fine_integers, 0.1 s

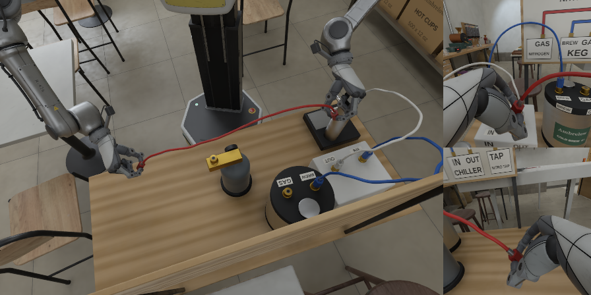R 667 -77 186, -9 66 -74, 98 20 7, 4, tips 17 36 121, 19 64 122, 7 49 68, -11 46 60. L 462 487 286, 57 -21 -79, -61 -76 -24, 4, tips 17 -37 122, 19 -65 122, 7 -49 68, -11 -47 60. Base. Camera 921 296 917, -44 -16 -88, -19 98 -8
66716,-7706,18582,-15733,-19855,-6750,383,1743,3641,12127,1936,6431,12208,721,4856,6780,-1101,4648,5993,46188,48680,28649,-27499,10845,-10053,424,1744,-3666,12154,1869,-6510,12197,704,-4910,6788,-1075,-4711,6020,0,0,0

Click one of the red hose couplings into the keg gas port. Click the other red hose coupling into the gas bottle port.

66745,-3243,21125,-15352,-18937,-7269,0,2019,6507,10749,2543,3696,10396,721,4808,6823,-1098,4634,6022,49653,48251,31563,-27525,9661,-11613,0,2045,-6766,10550,2482,-3710,10450,705,-4851,6789,-1073,-4646,6031,4,-10,-2
